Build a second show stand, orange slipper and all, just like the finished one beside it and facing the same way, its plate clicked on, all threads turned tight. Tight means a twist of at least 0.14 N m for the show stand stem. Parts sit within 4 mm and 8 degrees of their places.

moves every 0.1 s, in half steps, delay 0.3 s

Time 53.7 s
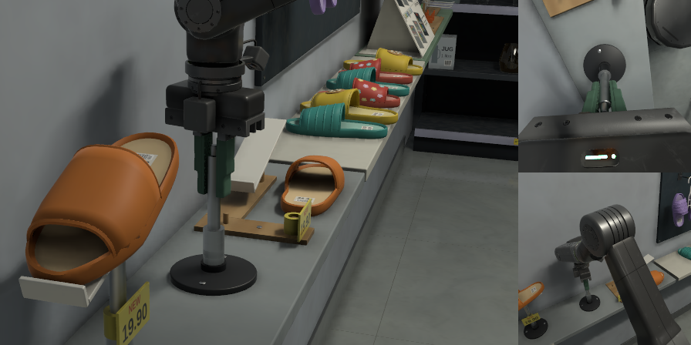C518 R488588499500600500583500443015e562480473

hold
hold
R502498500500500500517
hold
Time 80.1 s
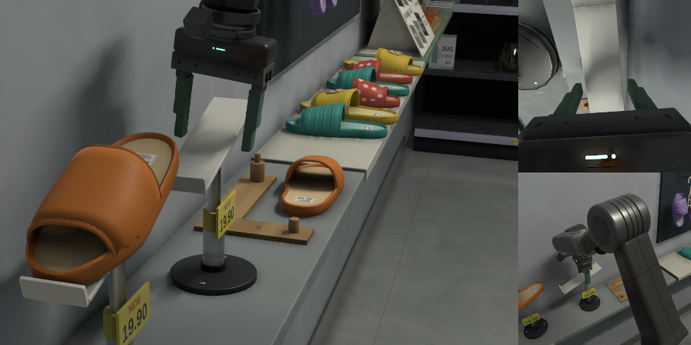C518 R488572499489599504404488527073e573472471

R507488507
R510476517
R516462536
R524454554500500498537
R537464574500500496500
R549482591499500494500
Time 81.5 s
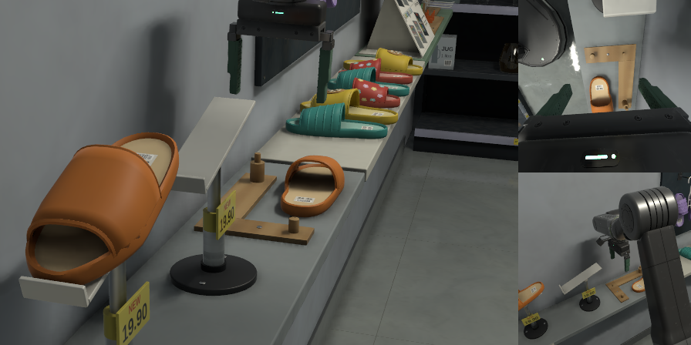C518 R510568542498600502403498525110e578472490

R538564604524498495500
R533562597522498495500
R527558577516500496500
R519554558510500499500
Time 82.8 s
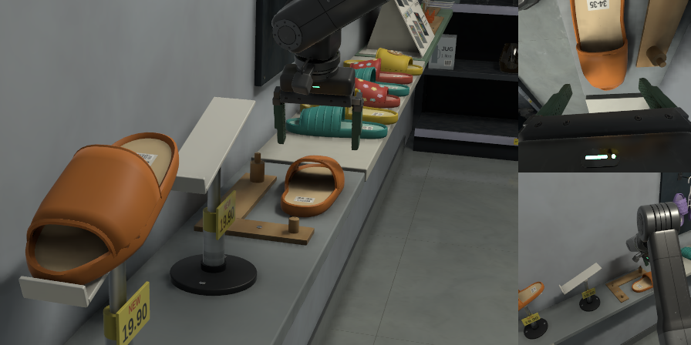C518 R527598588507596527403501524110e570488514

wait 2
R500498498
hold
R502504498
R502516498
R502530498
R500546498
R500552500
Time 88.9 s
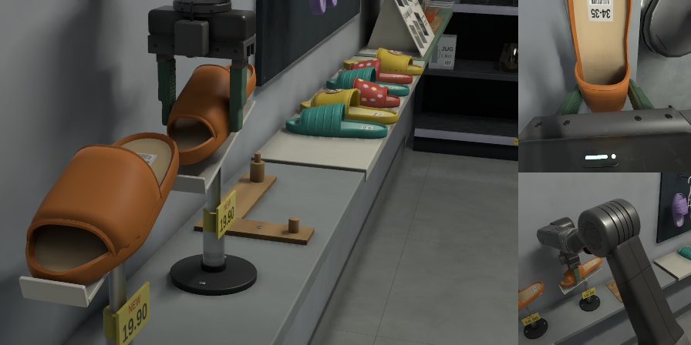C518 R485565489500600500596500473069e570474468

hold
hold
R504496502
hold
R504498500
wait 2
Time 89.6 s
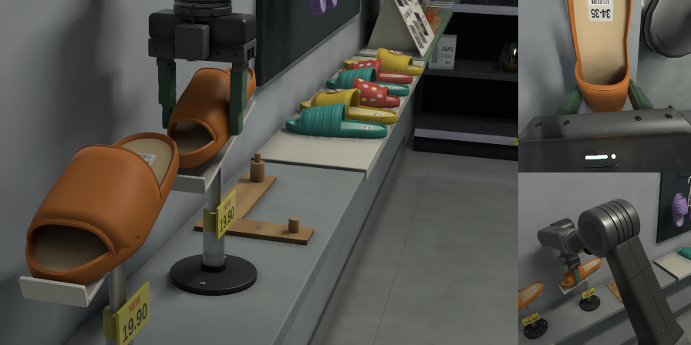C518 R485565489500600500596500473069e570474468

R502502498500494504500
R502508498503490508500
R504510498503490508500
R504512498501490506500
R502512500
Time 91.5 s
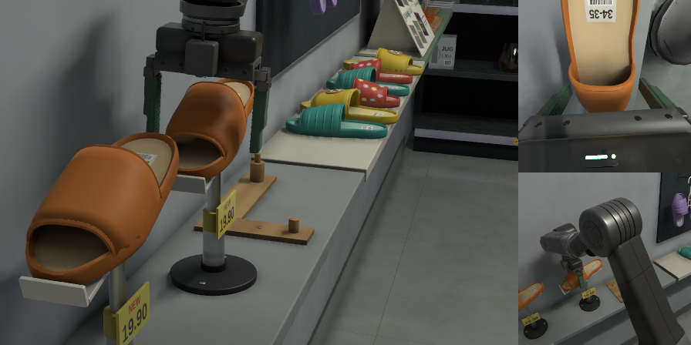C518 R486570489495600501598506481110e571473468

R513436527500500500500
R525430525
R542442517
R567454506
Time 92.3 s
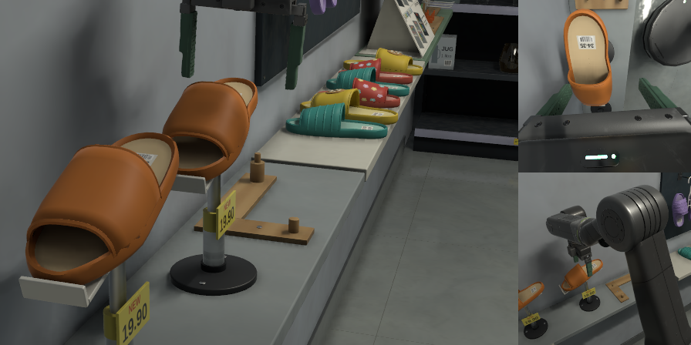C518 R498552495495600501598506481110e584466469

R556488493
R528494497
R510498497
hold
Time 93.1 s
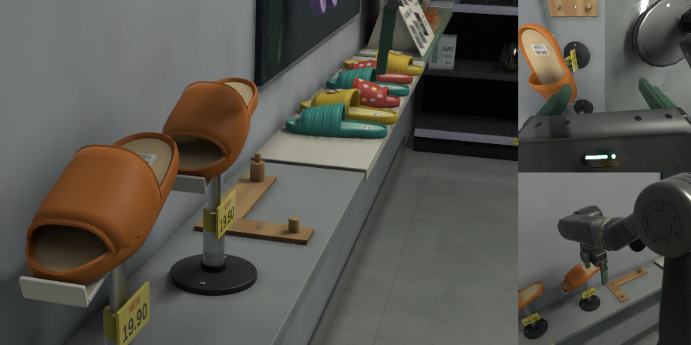C518 R520547492495600501598505481110e607457467

hold
hold
hold
R502500500
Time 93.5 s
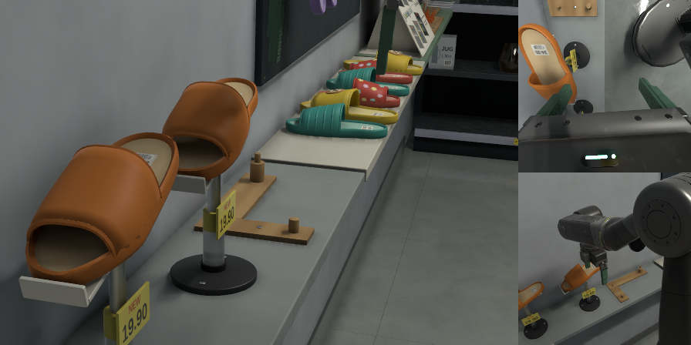C518 R520547492495600501598505481110e607457467

hold
hold
hold
hold
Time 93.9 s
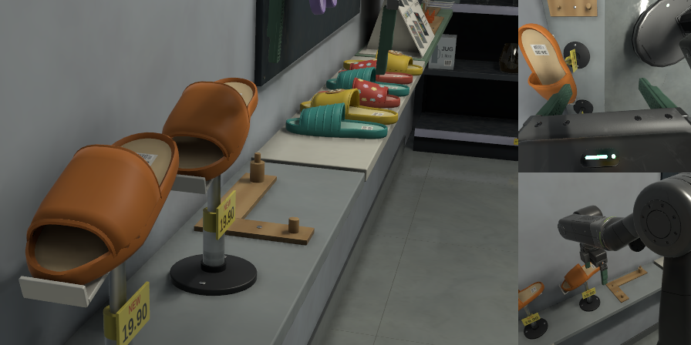C518 R520547492495600501598505481110e607457467

done
